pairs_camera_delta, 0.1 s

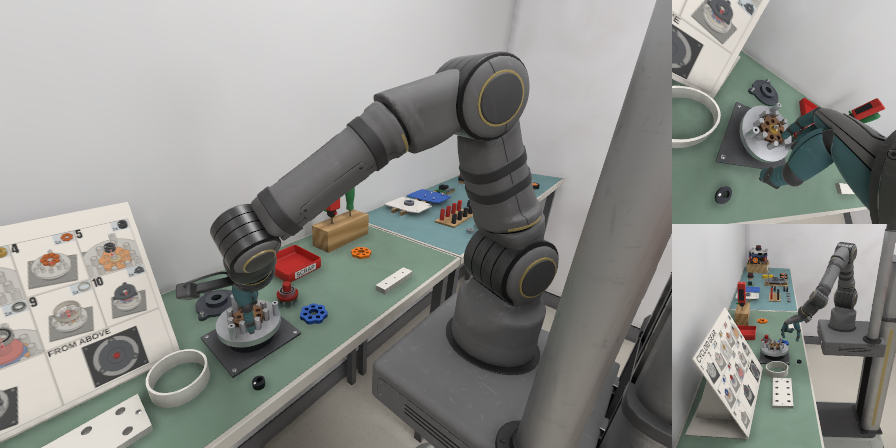R -144 151 528, 1 92 39, -28 -38 88, 33, tips 13 8 104, 13 71 105, 6 37 62. Base. Camera 453, -1 -92 -39

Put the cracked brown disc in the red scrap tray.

position x=-8 y=-10 z=+21 rotation rx=+0.2 ry=+10.6 rz=+4.5 grip=+4 thumb thumb_x=+0 thumb_y=-3 thumb_z=+0 index index_x=+0 index_y=+3 index_z=+0 middle middle_x=+0 middle_y=+0 middle_z=+0 | base forward=+0 left=+0 turn_left=+0.0
